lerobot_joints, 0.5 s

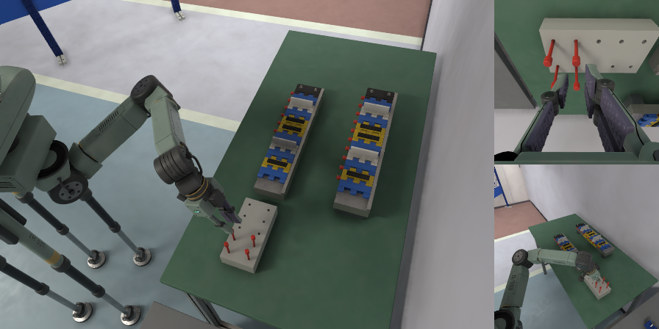R joints -44 107 69 110 86 87 129, 731 -144 146, 40 -14 -91, 34 94 0, 22. Torso joints 588. Base. Camera 874 -586 1035, -9 58 -81, 100 3 -9
{"j1.pos": -43.7, "j2.pos": 107.0, "j3.pos": 69.0, "j4.pos": 109.7, "j5.pos": 85.7, "j6.pos": 87.1, "j7.pos": 129.5, "grip.pos": 18, "t1.pos": 588.0, "forward.pos": 0.0, "left.pos": 0.0, "turn_left.pos": 0.0}

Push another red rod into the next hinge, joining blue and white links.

{"j1.pos": -44.1, "j2.pos": 105.7, "j3.pos": 70.8, "j4.pos": 111.5, "j5.pos": 87.5, "j6.pos": 85.6, "j7.pos": 128.4, "grip.pos": 18, "t1.pos": 588.0, "forward.pos": 0.0, "left.pos": 0.0, "turn_left.pos": 0.0}
